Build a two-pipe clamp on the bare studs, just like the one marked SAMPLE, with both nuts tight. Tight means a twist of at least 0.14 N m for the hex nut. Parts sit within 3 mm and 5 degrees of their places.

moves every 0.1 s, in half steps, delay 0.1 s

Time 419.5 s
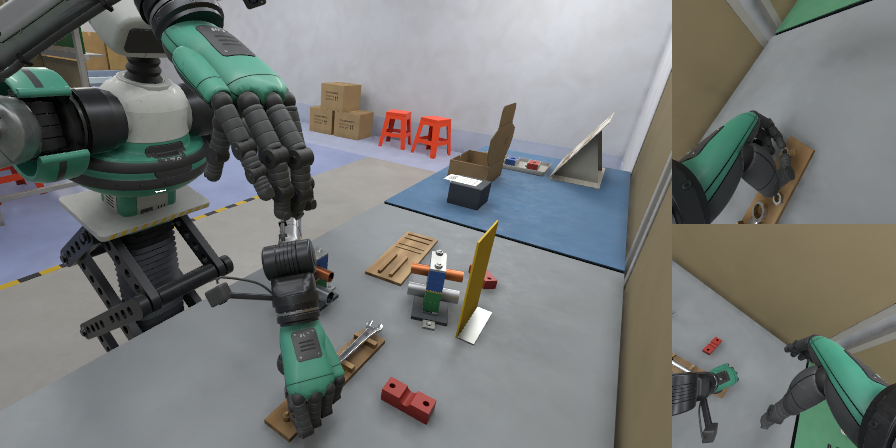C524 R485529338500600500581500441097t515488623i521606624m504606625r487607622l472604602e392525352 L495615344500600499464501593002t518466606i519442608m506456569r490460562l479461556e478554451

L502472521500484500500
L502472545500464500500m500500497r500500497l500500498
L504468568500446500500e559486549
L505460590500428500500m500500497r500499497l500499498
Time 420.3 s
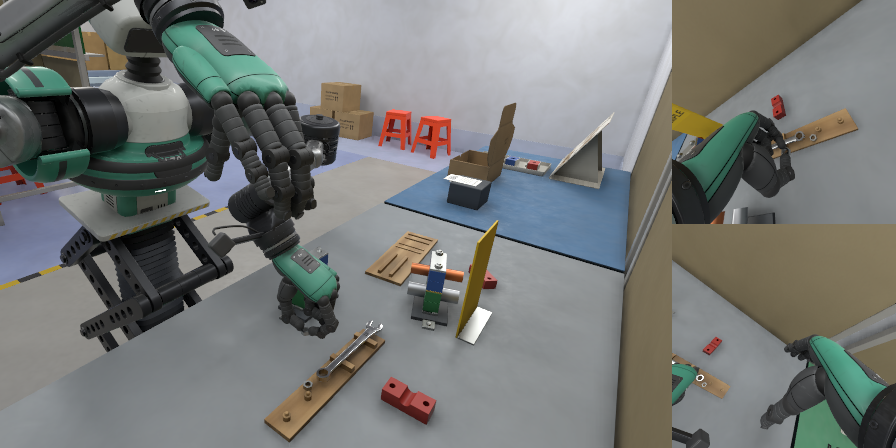C524 R485529338500600500581500441097t515488623i521606624m504606625r487607622l472604602e392525352 L497599378500600497404501527002t518466606i519443608m506456564r490459557l478459552e497546468

L506450617504404500500e515456516
L506450617505404502500r500498499e512434517
L508448618505402502500e511414525
L505452614504404502500e508416530
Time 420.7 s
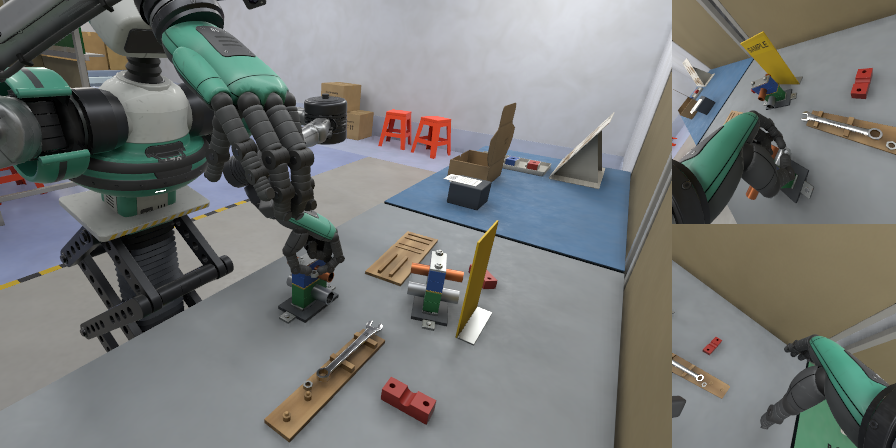C524 R485529338500600500581500441097t515488623i521606624m504606625r487607622l472604602e392525352 L499589400500600497406499465002t518466606i519443608m506455563r490457556l478459551e500537472

L505464605504408502500e507430534
L505490577504432502500e504452526
L502522545504466502500e501474513
L500528520503488503500e499492502
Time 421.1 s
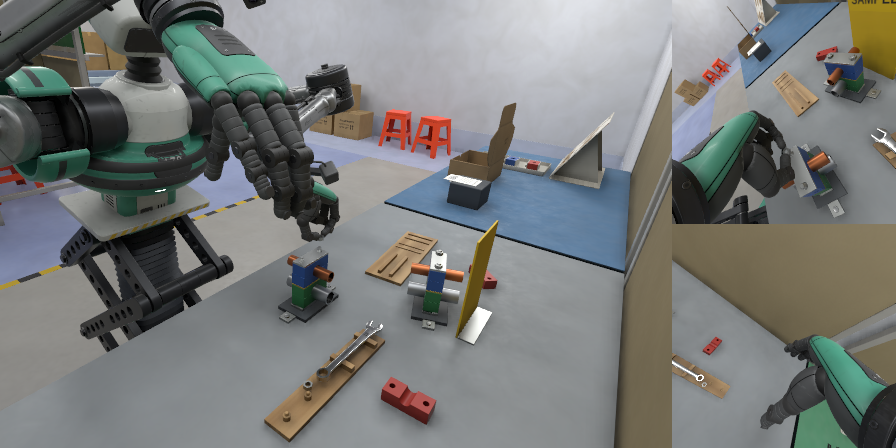C524 R485529338500600500581500441097t515488623i521606624m504606625r487607622l472604602e392525352 L500585419502600498440499420002t518466606i519443608m506455562r490457556l478459551e502522479

L499512506e500500500
Le499500497
hold
hold
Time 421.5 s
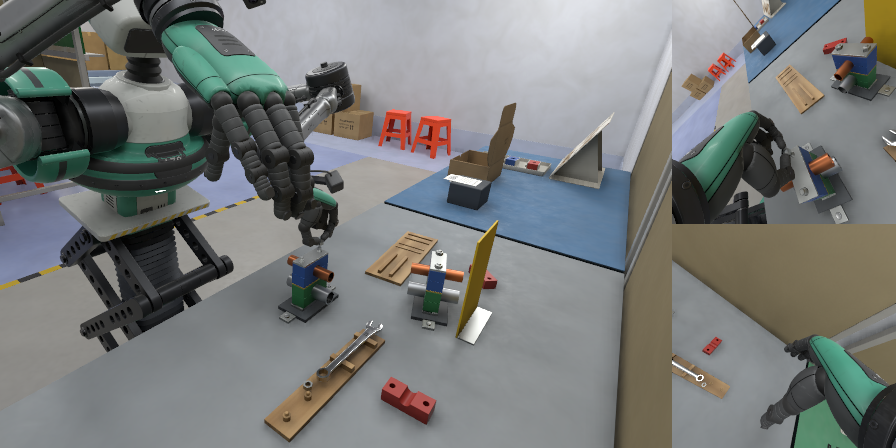C524 R485529338500600500581500441097t515488623i521606624m504606625r487607622l472604602e392525352 L500588421500600499442499419002t518466606i519443608m506455562r490457556l478459551e502521480

L500504500
L497510501500498500500e496496494
L497514501e494492493
L500512500e494492493
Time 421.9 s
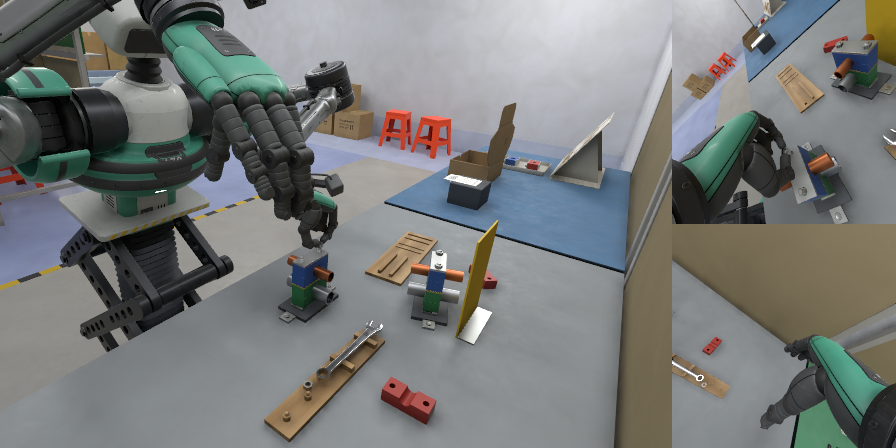C524 R485529338500600500581500441097t515488623i521606624m504606625r487607622l472604602e392525352 L499590421500600499443500418002t518466606i519443608m506455562r490457556l478459551e502521479

L500508500e495492496
hold
hold
L500504500500516500500e498488504
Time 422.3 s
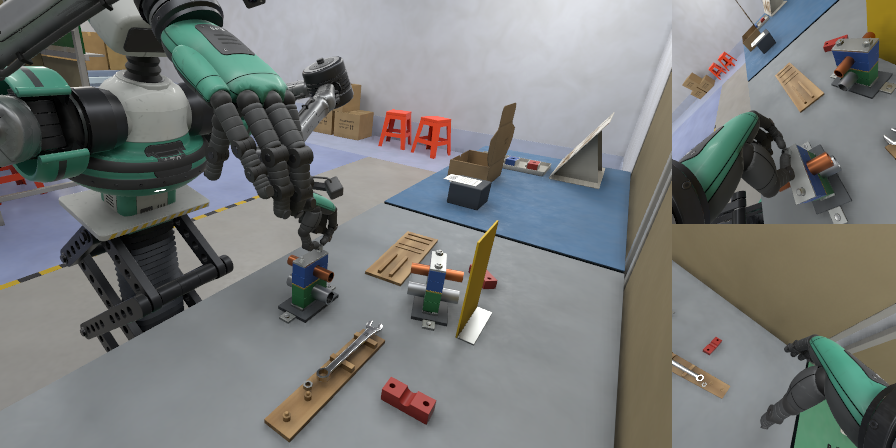C524 R485529338500600500581500441097t515488623i521606624m504606625r487607622l472604602e392525352 L500591421500600499443500418002t517466606i519442608m506455562r490457556l478459551e501519479

L500504500500534500500e494468508
L500504500500554500500
L502502501500574500500
L503504499502592501500
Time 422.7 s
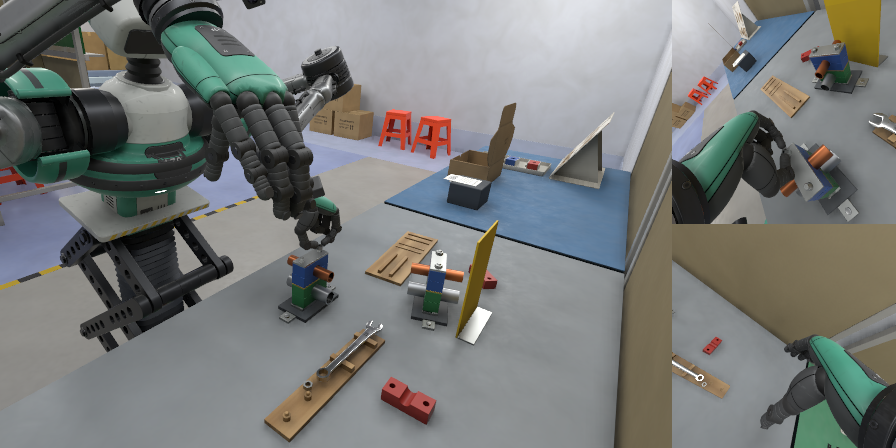C524 R485529338500600500581500441097t515488623i521606624m504606625r487607622l472604602e392525352 L500591421500600499416500446002t517466606i519442608m506455562r490457556l478459551e501514484

L503504499502604501500
L503502499500610500500
L503502499500610500500e521498599
L503502497500610500500
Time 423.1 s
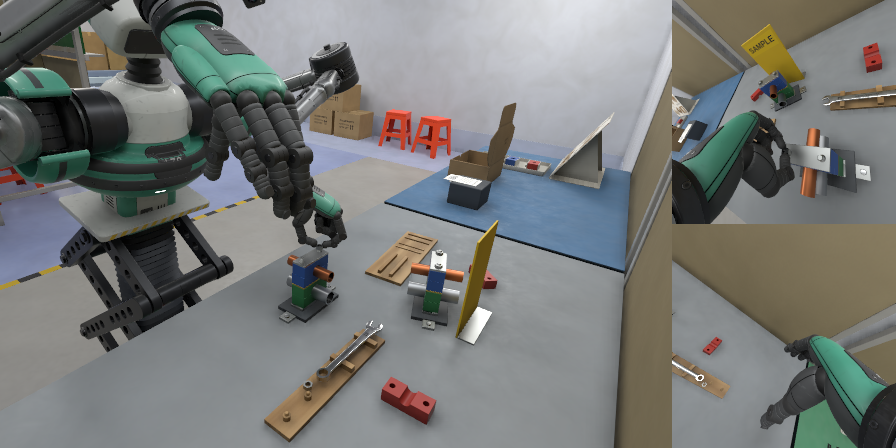C524 R485529338500600500581500441097t515488623i521606624m504606625r487607622l472604602e392525352 L500591421500600500402500522002t517466606i519442608m506455562r490457556l478459551e505512501

R500500500 L502504496500612500500e510514603
L501504498500610500500
L501504498500604500500e499516579
L499504497499592502500
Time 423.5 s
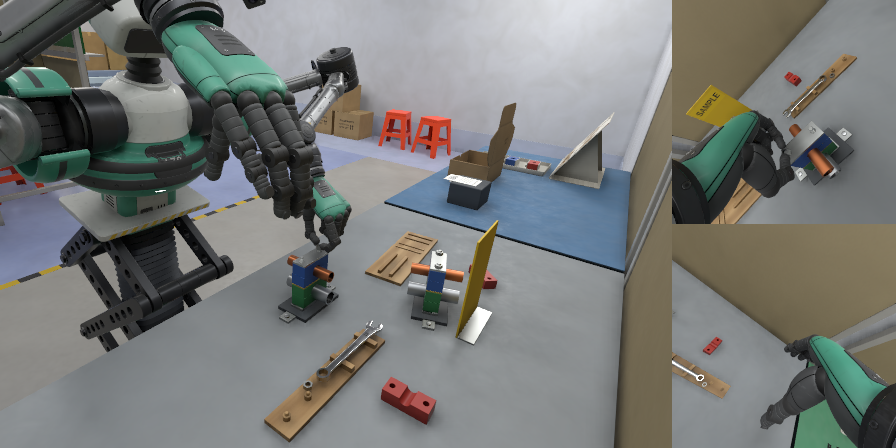C524 R485529338500600500581500441097t515488623i521606624m504606625r487607622l472604602e392525352 L501591421500600500448500586002t517466606i519442608m506455562r490457556l478459551e506515521

L499504497497578501500
L498504499498570499500
L499504497500570500500e508534510
L499504497500570500500e515564507
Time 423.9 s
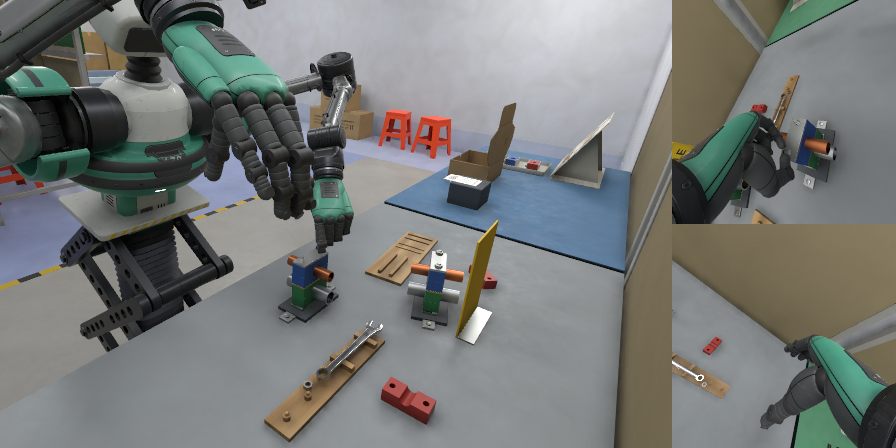C524 R485529338500600500581500441097t515488623i521606624m504606625r487607622l472604602e392525352 L501591420501600500494500600002t517466606i519442608m506455562r490457556l478459551e506517525

L499502497497572501500e517580497
L498504499499582502500e515576481
L498504499500596500500
L496504498500608500500
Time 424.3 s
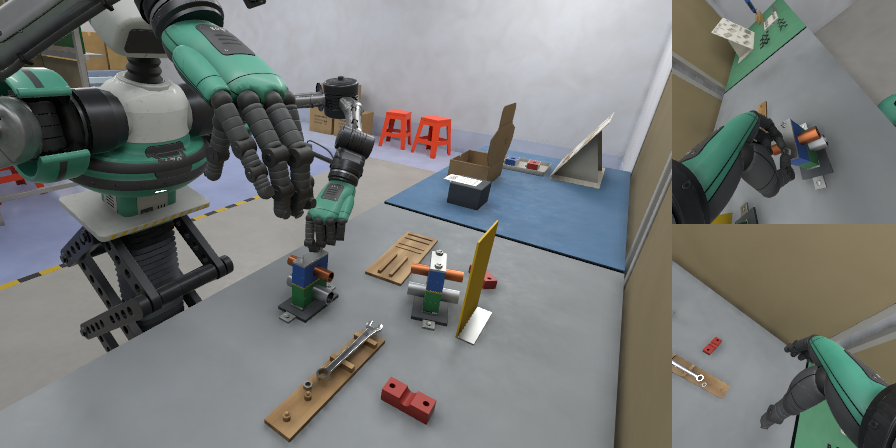C524 R485529338500600500581500441097t515488623i521606624m504606625r487607622l472604602e392525352 L501590420501600499550500587002t518466606i519442608m506455562r490457556l478459551e510532524

L496504498501612503500
L496504498501612503500e499514396
L496504500500610500500
L496504500500610500500e483496396
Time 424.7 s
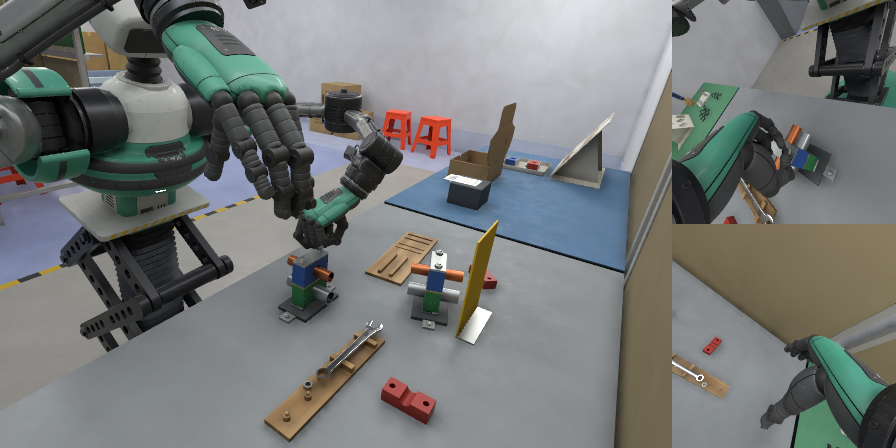C524 R485529338500600500581500441097t515488623i521606624m504606625r487607622l472604602e392525352 L500591419500600499598500522002t518466606i519442608m506455562r490457556l478459551e511538506

L497504503502612501500
L497504503502612501500e472490411
L497504503500610500500e472478426
L497504503500600500500e474468442
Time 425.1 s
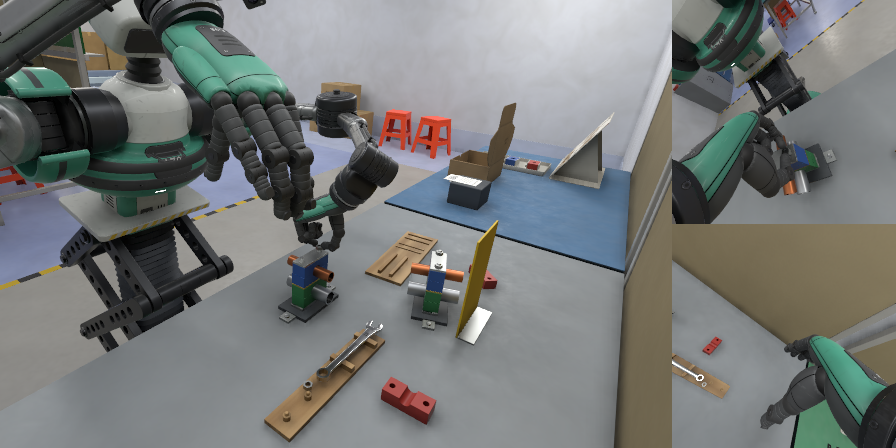C524 R485529338500600500581500441097t515488623i521606624m504606625r487607622l472604602e392525352 L499591420500600498576499435002t518466606i519442607m506455562r490457556l478459551e505535482

L499504502503584499500e475462458
L499502502503556499500
hold
L500504500500506500500
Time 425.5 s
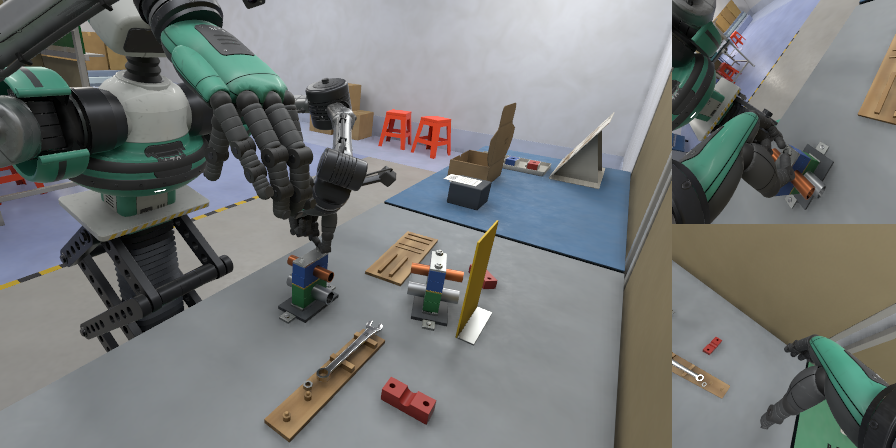C524 R485529338500600500581500441097t515488623i521606624m504606625r487607622l472604602e392525352 L499591420500600499543499410002t518466606i519442608m506455562r490457556l478459551e502530477

hold
Lt501495497i501505499
L500502500t500498499i500502500
L501500498502498501500t500501500i499500500
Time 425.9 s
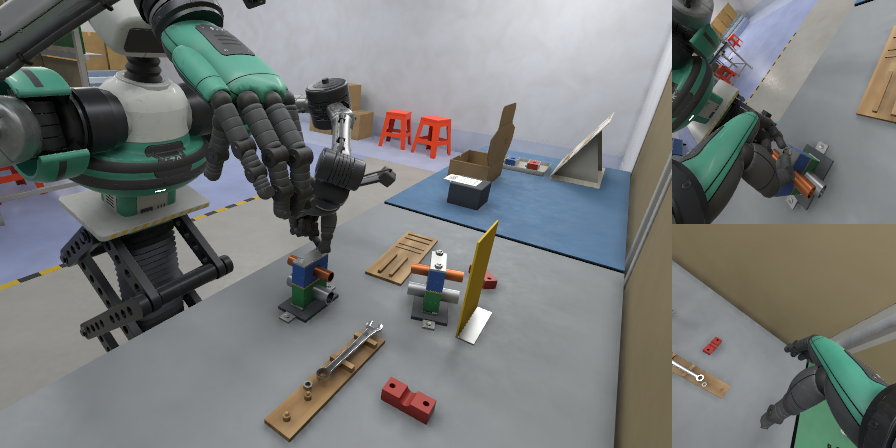C524 R485529338500600500581500441097t515488623i521606624m504606625r487607622l472604602e392525352 L499591420501600499542499409002t518466606i519442608m506455562r490457556l478459551e502529477

L501500498502490501500i500499500
L501500498500478500500t500502500i500498500
L501500498500458500500t500503500i500497500e506500516
L501500498500436500500t500504500i500496500
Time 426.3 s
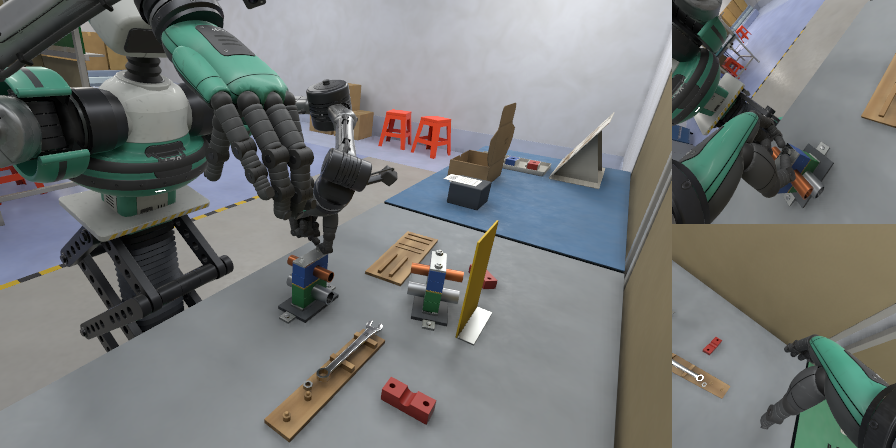C524 R485529338500600500581500441097t515488623i521606624m504606625r487607622l472604602e392525352 L499591420500600500558500418005t518468606i519440608m506455562r490457556l478459551e503530478

L503498499500416500500i499495500m500501505r500501502l501502502
L502498501499400502500i499496500m500501506r500502506l501502505e527504563
L502498501497392501500m500500506r500502504l501502505
L502498501498390499500m500500506r500503504e526494593
